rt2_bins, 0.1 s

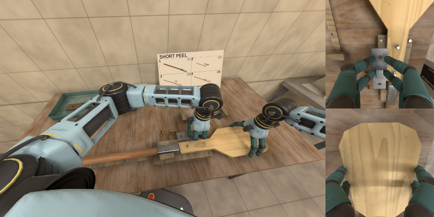R 470 -280 861, 0 0 -100, -91 -43 0, 112, tips 19 -75 125, 19 77 124, -19 78 123, -19 -75 125. L 405 -44 906, 0 0 -100, -90 -43 0, 17, tips 19 16 131, 19 -17 131, -19 -17 131, -19 17 131. Base. Head 17 49. Camera 128 22 1357, 63 20 -75, 30 -96 0

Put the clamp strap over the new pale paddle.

0 128 128 128 128 128 128 0 128 128 128 128 128 128 128 128 128 128 128 128 128 128 128 128 128 128 249 128 128 128 128 128 128 128 128 128 128 128 128 128 128 128 128 128
